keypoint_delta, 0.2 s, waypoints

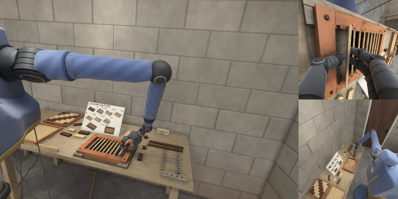R -137 711 944, -64 77 5, -75 -64 19, 1, tips 0 -13 176, 15 11 178, -15 11 177. Base. Camera 790, 3 29 96, 100 -9 0

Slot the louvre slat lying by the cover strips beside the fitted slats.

R499501502496498500503504499t500516493i500486494m500487494 B500500500
